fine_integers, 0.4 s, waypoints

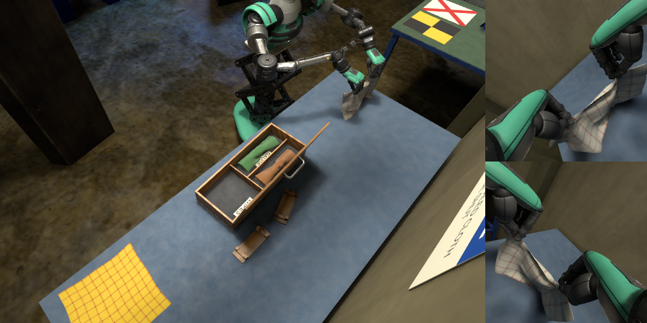R 600 -47 984, 21 11 -97, 92 31 24, 0, tips 15 39 123, 21 48 125, 4 45 125, -12 47 122, -27 49 109. L 594 102 982, 21 -9 -97, -94 23 -23, 0, tips 12 -49 120, 21 -44 123, 2 -50 126, -13 -47 122, -28 -49 109. Base. Camera 1052 -1309 2069, -40 41 -82, 69 72 2
59966,-4736,98418,17477,24527,3217,0,1541,3865,12286,2104,4843,12504,421,4514,12456,-1240,4690,12200,-2729,4897,10914,59405,10235,98249,-18532,23749,-3133,0,1208,-4907,12028,2124,-4412,12347,156,-4969,12558,-1278,-4726,12196,-2770,-4936,10944,0,0,0

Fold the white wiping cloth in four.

56403,-4732,96215,17273,24295,3419,0,2045,7285,10437,1834,2536,11291,524,3542,11875,-1241,4789,12200,-2789,4947,10955,55792,10351,96012,-18337,23521,-3363,0,2017,-7582,10408,1767,-2609,11338,508,-3816,11938,-1279,-4725,12198,-2777,-4929,10944,-7,3,0
